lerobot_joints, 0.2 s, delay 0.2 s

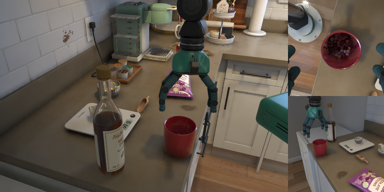R joints -55 24 123 14 34 -20, 252 333 1074, -12 6 -99, 45 89 0, 116, tips 18 -66 146, 18 66 147, -18 66 147, -18 -66 147. Torso joints 927. Camera -212 669 1419, 79 -36 -49, -41 -91 0
{"j1.pos": -54.9, "j2.pos": 24.3, "j3.pos": 123.1, "j4.pos": 14.0, "j5.pos": 34.4, "j6.pos": -19.9, "grip.pos": 92, "thumb_x.pos": 18.4, "thumb_y.pos": -66.4, "thumb_z.pos": 146.3, "index_x.pos": 18.4, "index_y.pos": 66.0, "index_z.pos": 146.7, "middle_x.pos": -18.4, "middle_y.pos": 66.0, "middle_z.pos": 146.7, "ring_x.pos": -18.4, "ring_y.pos": -66.0, "ring_z.pos": 146.7, "t1.pos": 927.3}

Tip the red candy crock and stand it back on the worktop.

{"j1.pos": -54.4, "j2.pos": 26.0, "j3.pos": 123.1, "j4.pos": 14.9, "j5.pos": 33.0, "j6.pos": -21.2, "grip.pos": 92, "thumb_x.pos": 18.4, "thumb_y.pos": -66.4, "thumb_z.pos": 146.3, "index_x.pos": 18.4, "index_y.pos": 66.4, "index_z.pos": 146.6, "middle_x.pos": -18.4, "middle_y.pos": 66.4, "middle_z.pos": 146.6, "ring_x.pos": -18.4, "ring_y.pos": -66.4, "ring_z.pos": 146.6, "t1.pos": 927.2}
